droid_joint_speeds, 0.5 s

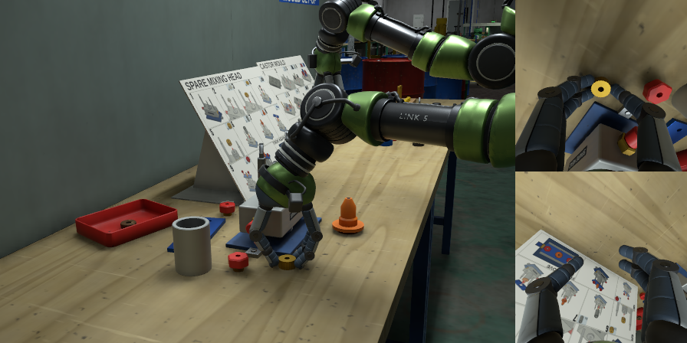R joints -9 18 96 -25 -82 -143, 615 -183 173, 0 0 -100, -86 52 0, 51, tips 0 -35 146, 12 33 147, -12 33 147. L joints 0 -20 110 -30 -63 -129, 383 269 18, 0 0 -100, 72 69 0, 21, tips 0 21 146, 12 -18 147, -12 -17 147. Torso joints 719. Base. Camera -89 862 365, 64 -72 -26, -75 -66 -3

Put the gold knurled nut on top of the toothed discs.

[0.00, 0.00, 0.00, 0.00, 0.00, 0.00, 0.59, 0.000, 0.000, 0.000, 0.000, 0.000, 0.000, 0.000, 0.000, 0.000, -0.20, 0.03, 0.31, -0.04, -0.42, 0.05, 0.96, 0.000, -0.016, -0.006, 0.000, 0.012, -0.004, 0.000, 0.007, -0.004, 0.000, 0.000, 0.000, 0.000]
